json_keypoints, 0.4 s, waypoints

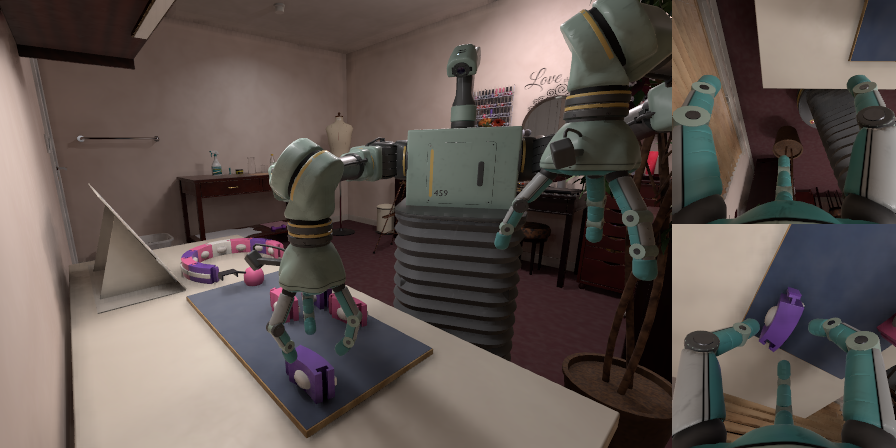R 638 -179 86, 0 0 -100, -89 45 0, 63, tips 0 -40 147, 34 20 146, -34 20 146. L 547 145 232, 0 0 -100, 0 -100 0, 142, tips 0 82 147, 71 -41 147, -71 -41 147. Base. Camera 1026 7 356, -91 -35 -22, -35 94 -2
{"right": {"points": [638.4, -178.6, 206.2, 675.2, -197.9, 86.1, 601.0, -160.2, 86.2], "thumb": [0.0, -39.8, 146.8], "index": [34.2, 20.0, 146.5], "middle": [-34.2, 19.7, 146.5]}, "left": {"points": [546.7, 145.2, 352.2, 546.5, 64.2, 232.1, 546.5, 226.3, 232.3], "thumb": [0.0, 82.0, 146.6], "index": [71.1, -41.1, 146.5], "middle": [-71.1, -41.0, 146.5]}, "base": [0.0, 0.0, 0.000]}

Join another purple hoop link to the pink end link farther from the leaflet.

{"right": {"points": [636.1, -179.9, 176.2, 673.1, -199.3, 56.2, 598.8, -161.4, 56.2], "thumb": [0.0, -39.2, 146.7], "index": [34.3, 19.9, 146.4], "middle": [-34.0, 19.1, 146.7]}, "left": {"points": [546.7, 145.3, 352.1, 546.7, 64.3, 232.1, 546.6, 226.4, 232.2]}}
